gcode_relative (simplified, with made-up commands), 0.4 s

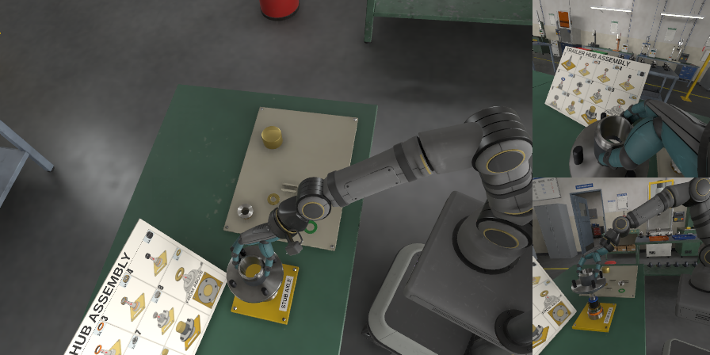R 466 347 187, -14 57 -81, 97 23 0, 49, tips 14 8 105, 19 70 105, 5 69 105. Base. Camera 201 484 1059, 35 -33 -88, -84 -52 -14

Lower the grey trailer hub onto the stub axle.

G91 G1 X0.2 Y-0.6 Z0.3 A0.0 B0.0 C0.0 S34.2
